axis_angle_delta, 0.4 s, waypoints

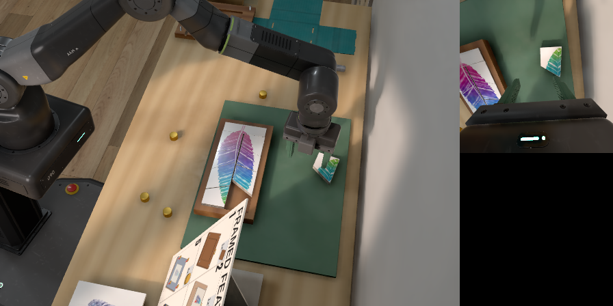R 726 157 73, -1 11 -99, 100 2 -1, 69. Base. Camera 865 -633 1039, -24 59 -77, 92 39 0

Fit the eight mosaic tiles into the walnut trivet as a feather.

position: 3.7 3.6 -1.0; rotation: 0.59 -0.18 -0.79 2.7
base: 0.0 0.0 0.0
